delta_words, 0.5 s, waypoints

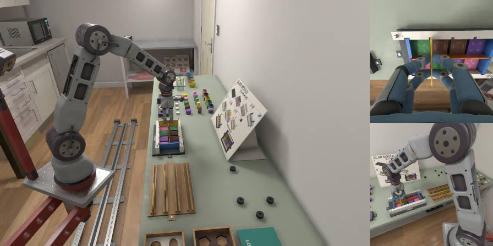R -97 617 1093, 0 100 0, 10 0 -100, 0, tips 18 -6 146, 18 8 146, -18 7 146, -18 -7 146. Base. Camera 708, -1 50 86, 100 1 0

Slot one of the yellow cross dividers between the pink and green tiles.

R left 1 down 8 away 1 tipnear 1 tipleft 3t500517491i500475486m500477487r500522487 B500500500
